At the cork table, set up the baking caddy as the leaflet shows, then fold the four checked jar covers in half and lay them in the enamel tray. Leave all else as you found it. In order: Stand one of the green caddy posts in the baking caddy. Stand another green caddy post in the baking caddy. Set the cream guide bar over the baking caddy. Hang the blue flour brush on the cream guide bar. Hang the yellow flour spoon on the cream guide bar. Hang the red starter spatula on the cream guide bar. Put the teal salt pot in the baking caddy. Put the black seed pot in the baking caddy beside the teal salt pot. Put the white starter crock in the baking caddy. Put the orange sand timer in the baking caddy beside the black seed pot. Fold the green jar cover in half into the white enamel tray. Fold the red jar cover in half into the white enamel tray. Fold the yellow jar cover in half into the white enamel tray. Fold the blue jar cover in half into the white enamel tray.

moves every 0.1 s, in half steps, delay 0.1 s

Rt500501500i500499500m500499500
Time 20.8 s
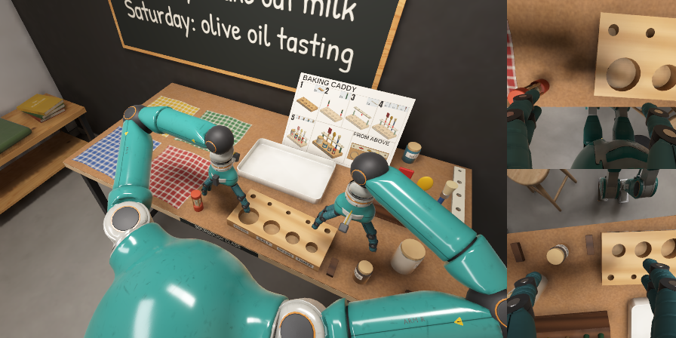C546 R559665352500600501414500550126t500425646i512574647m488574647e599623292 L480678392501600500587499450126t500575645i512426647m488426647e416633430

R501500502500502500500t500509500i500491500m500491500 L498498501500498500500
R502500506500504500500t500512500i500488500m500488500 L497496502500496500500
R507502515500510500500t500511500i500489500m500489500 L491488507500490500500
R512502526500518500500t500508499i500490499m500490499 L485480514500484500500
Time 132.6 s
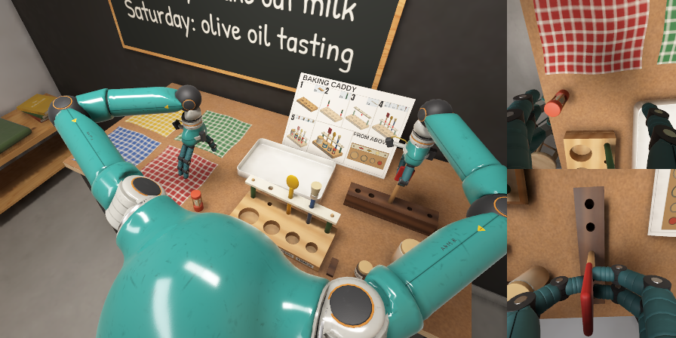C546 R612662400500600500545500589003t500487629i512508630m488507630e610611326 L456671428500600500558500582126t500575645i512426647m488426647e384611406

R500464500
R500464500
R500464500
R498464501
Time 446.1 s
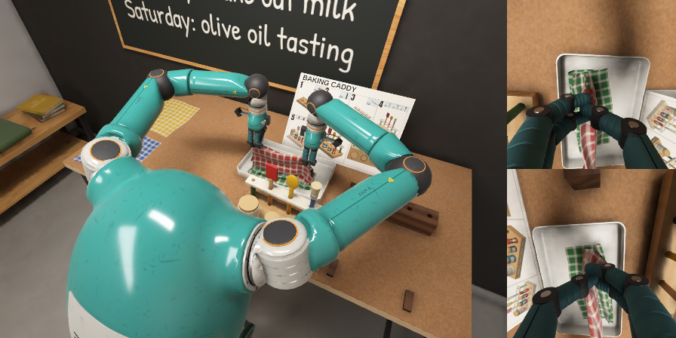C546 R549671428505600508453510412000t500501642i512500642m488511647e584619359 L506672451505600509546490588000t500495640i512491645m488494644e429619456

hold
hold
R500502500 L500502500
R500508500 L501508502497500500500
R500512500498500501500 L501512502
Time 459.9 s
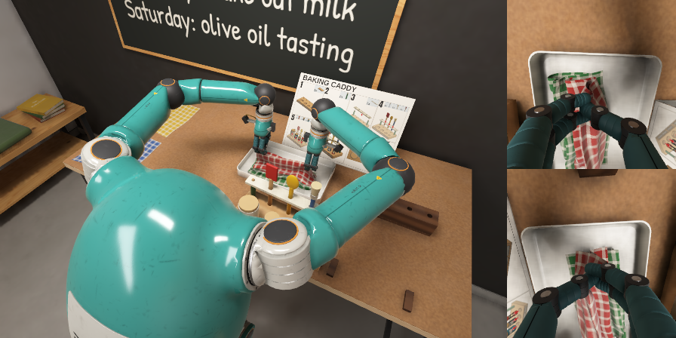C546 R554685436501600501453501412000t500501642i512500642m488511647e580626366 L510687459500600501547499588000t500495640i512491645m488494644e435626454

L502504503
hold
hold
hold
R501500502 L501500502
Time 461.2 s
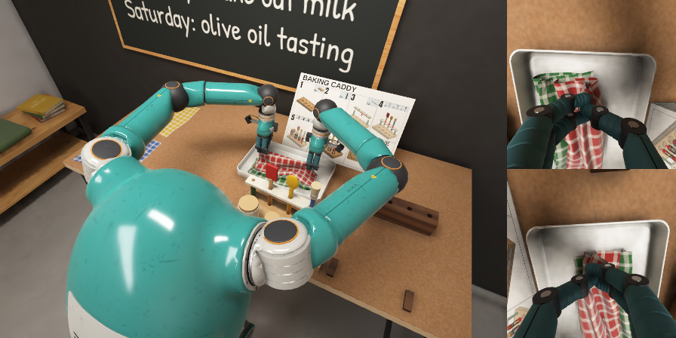C546 R556689440500600500453500412000t500501642i512500642m488511647e578629369 L513690463500600500547500588000t500495640i512491645m488494644e438628453

R507512512 L506510511
R506512511 L506510511
R507512509 L506510508
R506510508 L506510508
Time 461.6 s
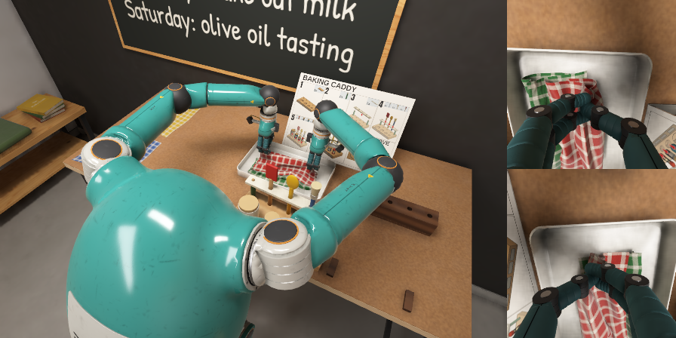C546 R558691443500600500453500412000t500501642i512500642m488511647e576630371 L514693465500600500547500588000t500495640i512491645m488494644e440629453

R505512509 L505510509
R505512509 L505510509
R505512509 L505510509
R505510509 L505510506
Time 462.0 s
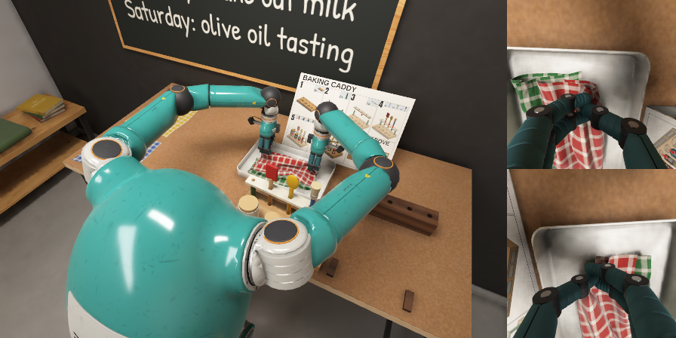C546 R559693444500600500453500412000t500501642i512500642m488511647e576631372 L515695467500600500547500588000t500495640i512491645m488494644e441630452

R503508508 L505510506
R502506503
R501504502 L501502502
hold
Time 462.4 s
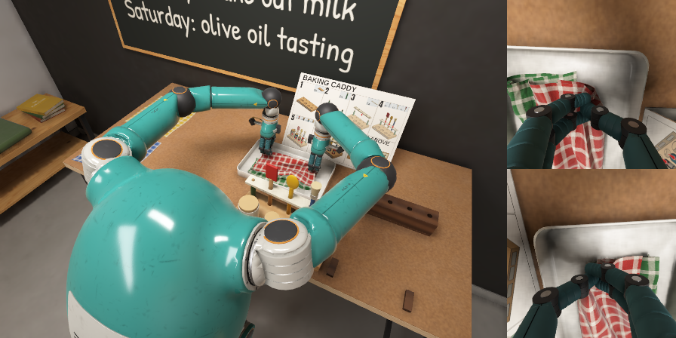C546 R559695446500600500453500412000t500501642i512500642m488511647e574632373 L516696468500600500547500588000t500495640i512491645m488494644e442631452

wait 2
R500498500
R499496498 L499496498
R498492497 L498492497
R497488492e506486495 L497486492
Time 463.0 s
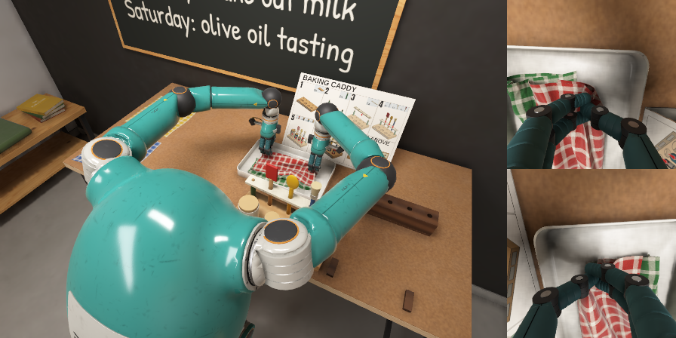C546 R559695445500600500453500412000t500501642i512500642m488511647e575632372 L516696468500600501547499588000t500495640i512491645m488494644e442631452

R495486491 L495484491
R494484492 L494482489498500501500
R494484492 L494482489
R495484491 L494482489
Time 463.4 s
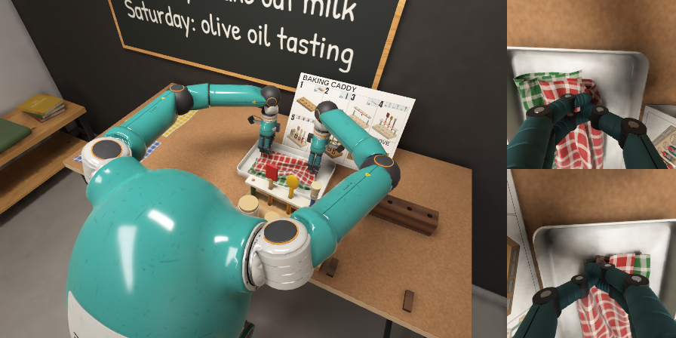C546 R558691444500600500453500412000t500501642i512500642m488511647e576629371 L515692466500600500547500588000t500495640i512491645m488494644e441629453

R494486489 L494482489
R493486491 L494482489
R493486491 L493484488
R494486489 L493484488
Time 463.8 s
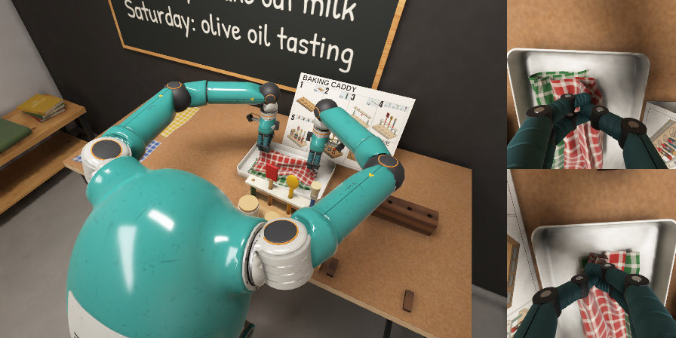C546 R557688441500600500453500412000t500501642i512500642m488511647e577628370 L513688463500600500547500588000t500495640i512491645m488494644e439627453

R493486488 L493484488
R493486488 L493484488
R494486489 L492484486
R494486489 L492484486
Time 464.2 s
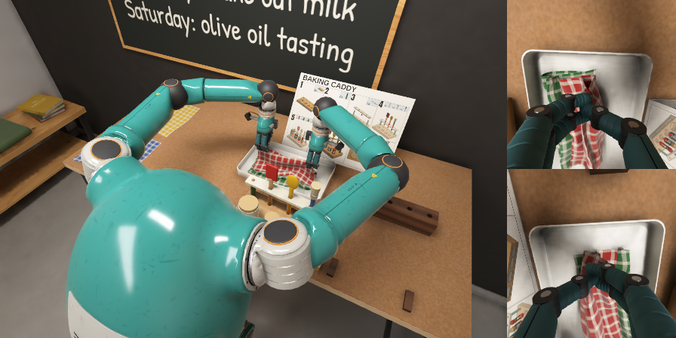C546 R555685439500600500453500412000t500501642i512500642m488511647e579626368 L512685461500600500547500588000t500495640i512491645m488494644e437625454

R493488488 L493486488
R493488488 L492486486
R494488489 L492486486
R493488491 L493486488
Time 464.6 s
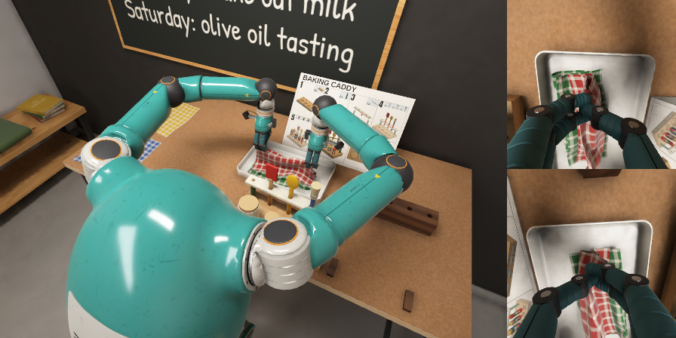C546 R554682436500600500453501412000t500501642i512500642m488511647e580625366 L510682458500600500547500588000t500495640i512491645m488494644e435624455

R493488491 L493488488
R495488491 L493488488
R495490491 L493490488
R495490491 L494490489
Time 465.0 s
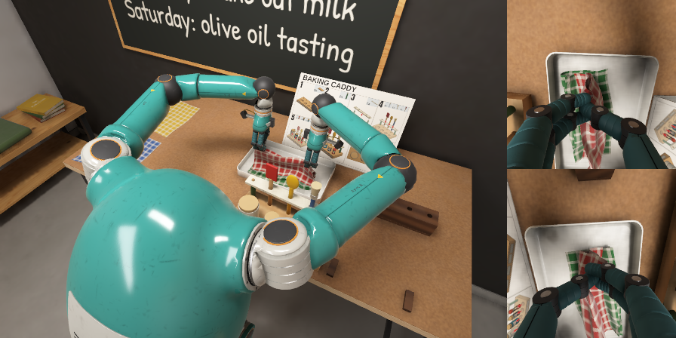C546 R553680434500600500453500412000t500501642i512500642m488511647e581624365 L508679455500600500547500588000t500495640i512491645m488494644e433622455

R494488492 L494490489
R494488492 L493488488
R495490491 L493490491
R497492492 L493492491
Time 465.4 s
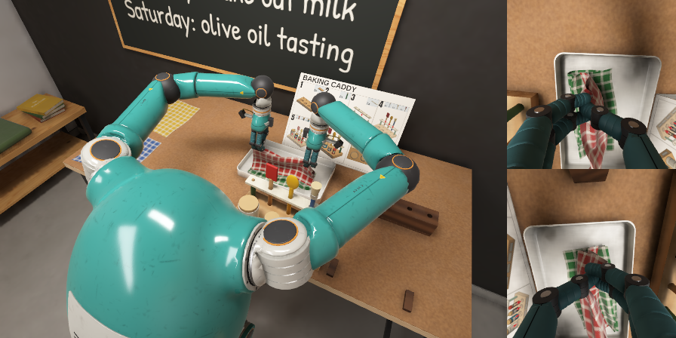C546 R551678432500600500453500412000t500501642i512500642m488511647e582623364 L507677452500600500547500588000t500495640i512491645m488494644e432621455

R496494495 L497496492
L499498496
hold
hold
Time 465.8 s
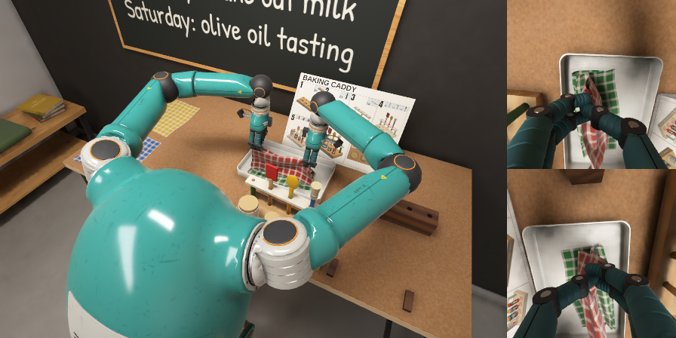C546 R551677431500600500453500412000t500501642i512500642m488511647e582622364 L506676451500600500547500588000t500495640i512491645m488494644e431621455

hold
hold
L500500500
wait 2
R501504502 L500504500
R501508502 L501510502
R502512503 L501514502
R502514503 L501514502
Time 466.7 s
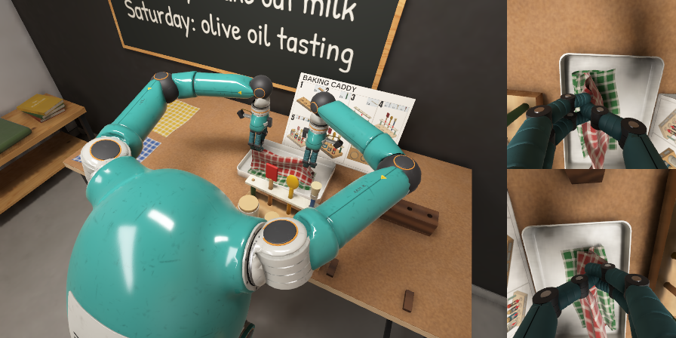C546 R551678432500600500453500412000t500501642i512500642m488511647e582623364 L506677451500600500547500588000t500495640i512491645m488494644e432622455

R504514505 L500514503
R504512505498500501500 L500514503
R503512508497500502500 L502514503
R503512508497500502500 L504514505497500500500
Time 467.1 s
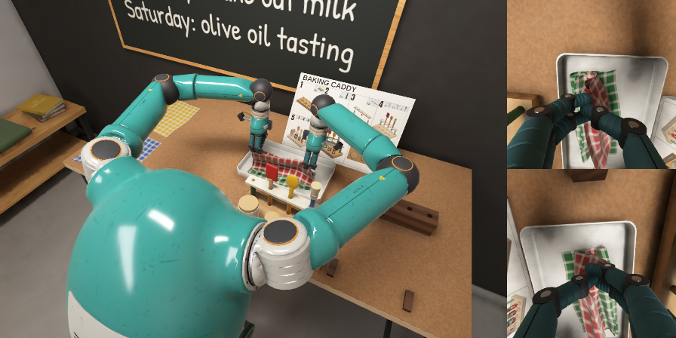C546 R552681433500600499453499412000t500501642i512500642m488511647e581625365 L506680452500600500547500588000t500495640i512491645m488494644e432623455

R506512508497500502500 L503514508
R506512508496500501500 L503512508497500502500
R505510509496500501500 L505512506497500502500
R506510511497500502500 L506512508497498502500
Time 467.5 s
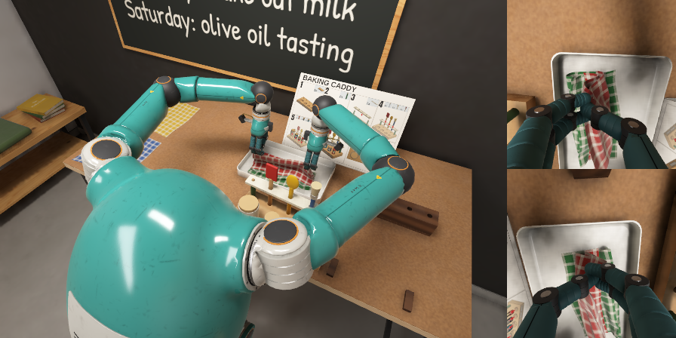C546 R553683434498600496453496412000t500501642i512500642m488511647e579626367 L507683453499600498547503588000t500495640i512491645m488494644e433625455

R506510511497500502500 L505512509497500502500
R506512511 L505512509497500502500
R506512511497500502500 L506512511496500501500
R507512509497500502500e491500512 L507512509496500501500
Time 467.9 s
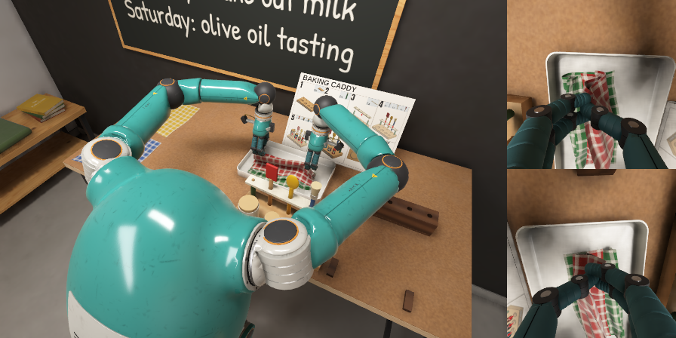C546 R554686437497600494453493412000t500501642i512500642m488511647e578628369 L508686455497600495546506588000t500495640i512491645m488494644e435627454

R506512511496500501500 L507512509497500502500
R506510511496500501500 L506512511497500502500
R506510511497500502500 L505512514497500502500
R506512511497500502500 L507512512497500502500
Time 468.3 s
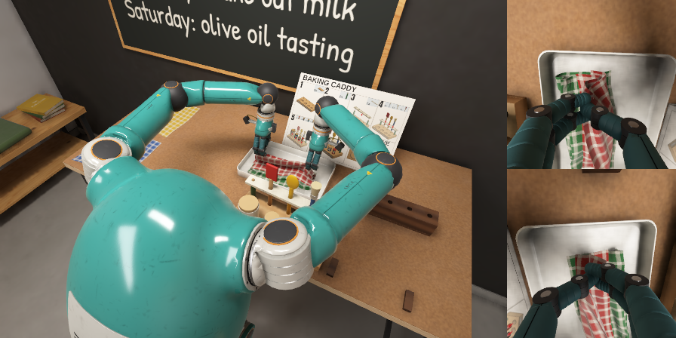C546 R555688439495599491454490412000t500501642i512500642m488511647e576628372 L510688457496600492546509588000t500495640i512491645m488494644e437628454

R507512509 L507512509497500502500
R507510509498500501500 L506512511497500502500
R506510511497500502500 L506512511497500502500
R505510509496500501500 L507510512496500501500
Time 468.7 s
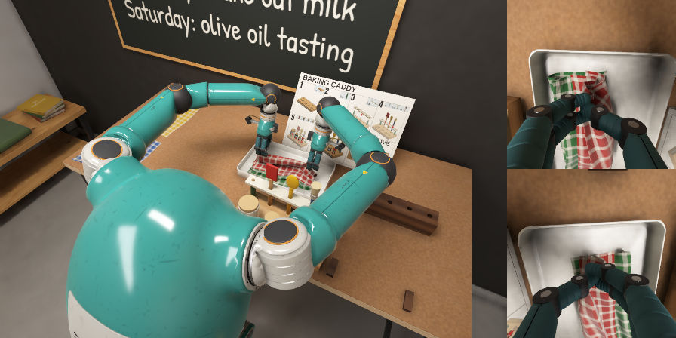C546 R557690441494599489454487412000t500501642i512500642m488511647e573630374 L511691459494599490546512588000t500495640i512491645m488494644e441630453

R505512509496500501500 L507510512496500501500
R506510511 L506508511497500502500
R506510508498500501500 L505508509497500502500
R506508508497500502500 L506508508
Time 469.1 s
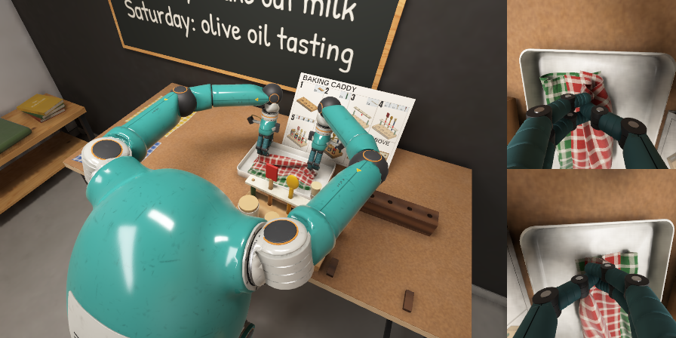C546 R558692443492599486454484413000t500501642i512500642m488511647e570631378 L512693462492599486546516587000t500495640i512491645m488494644e445631451

R505508506 L506508508498500501500
R501504504
R501502502 L501500502
hold
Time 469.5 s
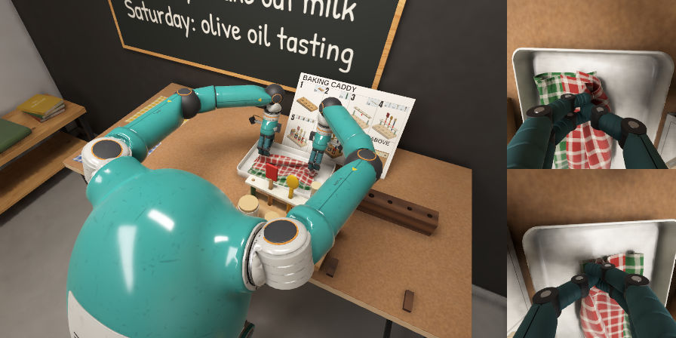C546 R559694444491598485454483413000t500501642i512500642m488511647e568632379 L513694463491598485546518587000t500495640i512491645m488494644e447632450

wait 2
L501502502
R501500502
R502502503 L504502505
R502504506502500499500 L503504508502500499500
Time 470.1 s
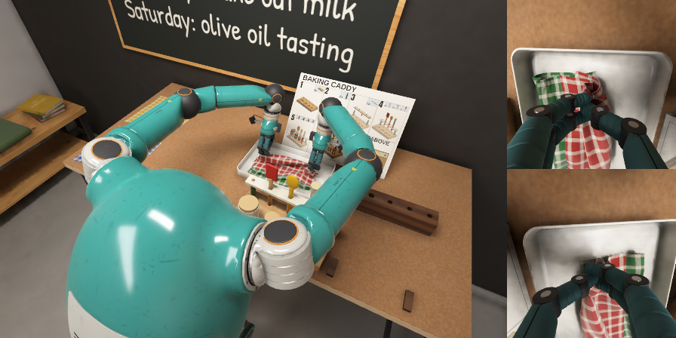C546 R559694445491598485454483413000t500501642i512500642m488511647e568632379 L513694463491598485546517587000t500495640i512491645m488494644e447632450

R503504508503500498500 L505504509503500498500
R504504505503500498500 L506504511503500498500
R504504505503500498500 L507504509504500499500
R505504506503500498500 L507504509504500499500
